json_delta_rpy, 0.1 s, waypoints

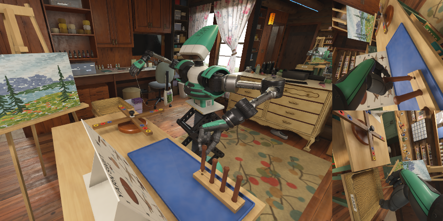R 438 -391 279, 37 -34 -86, 69 72 1, 53, tips 15 13 124, 21 80 126, 4 81 125, -12 81 122, -27 83 109. L 368 582 145, 46 31 -83, -55 83 0, 3, tips 15 -34 124, 16 -61 125, 7 -44 65, -10 -41 58, -21 -41 52. Base. Camera 707 1015 536, -34 -86 -39, -93 37 1

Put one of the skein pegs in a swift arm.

{"right": {"position": {"x": 0.5, "y": 0.3, "z": -0.4}, "rotation": {"roll": 0.0, "pitch": 0.0, "yaw": 0.5}, "thumb": {"thumb_x": 0.1, "thumb_y": -0.5, "thumb_z": -0.8}, "index": {"index_x": 0.0, "index_y": -1.0, "index_z": -0.8}, "middle": {"middle_x": 0.1, "middle_y": 0.2, "middle_z": -0.2}, "ring": {"ring_x": 0.0, "ring_y": 0.2, "ring_z": 0.0}, "little": {"little_x": 0.1, "little_y": -0.7, "little_z": 0.0}}, "left": {"position": {"x": 23.7, "y": -77.8, "z": 39.3}, "rotation": {"roll": 0.1, "pitch": 0.0, "yaw": -6.7}, "grip": 0.00, "thumb": {"thumb_x": 0.9, "thumb_y": -6.1, "thumb_z": -1.9}, "index": {"index_x": 0.9, "index_y": 6.4, "index_z": -2.2}, "middle": {"middle_x": 0.0, "middle_y": -1.0, "middle_z": -2.5}, "ring": {"ring_x": -1.0, "ring_y": -1.2, "ring_z": -1.2}, "little": {"little_x": 0.2, "little_y": -0.4, "little_z": -0.6}}, "base": {"forward": 0.0, "left": 0.1, "turn_left": 0.0}}
